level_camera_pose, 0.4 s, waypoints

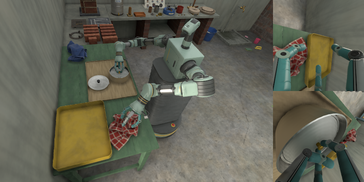R -77 969 1070, 8 76 -64, 8 -64 -76, 24, tips 0 29 103, 14 7 147, -15 7 147. L 15 782 422, -52 69 -51, -31 -70 -64, 80, tips 0 48 147, 42 -24 147, -42 -24 147. Base. Camera 1038, 7 76 65, 100 -9 0
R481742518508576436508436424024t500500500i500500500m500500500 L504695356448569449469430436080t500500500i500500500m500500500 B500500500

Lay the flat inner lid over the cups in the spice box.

R481742518506577436508436424037t500500499i508505499m492505499 L504696355448569450470430435081
